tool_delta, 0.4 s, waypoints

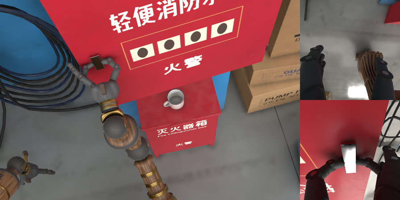R -302 1109 603, -26 -17 95, -96 0 -27, 24, tips 0 -22 128, 23 85 141, 0 20 130, -23 85 141. L -749 1792 364, 0 100 0, 98 0 18, 126, tips 0 76 145, 23 -74 147, 0 -74 147, -23 -74 147. Camera 1929, -10 92 38, 99 11 0

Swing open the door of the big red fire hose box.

R487493428486500503485t500513493i500493504m500475484r500493504 L502500500500500500500
